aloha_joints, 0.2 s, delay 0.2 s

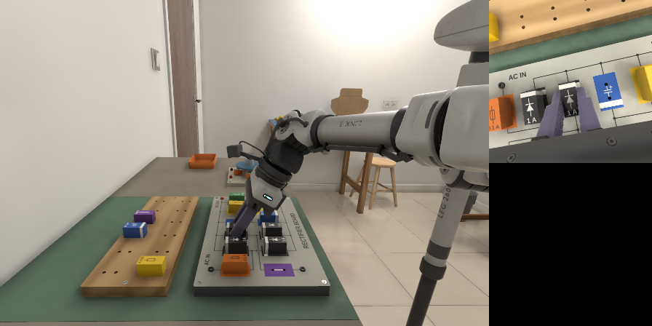R joints -65 106 88 135 106 71 -76, 687 -21 38, 49 0 -87, -1 -100 0, 19. Torso joints 524. Base. Camera 690 415 307, -4 -96 -29, -100 3 1
[-1.140, 1.854, 1.533, 2.357, 1.851, 1.237, -1.319, 0.17, 0.524, 0.000, 0.000, 0.000]

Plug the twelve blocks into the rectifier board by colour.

[-1.140, 1.854, 1.532, 2.357, 1.849, 1.237, -1.318, 0.35, 0.524, 0.000, 0.000, 0.000]
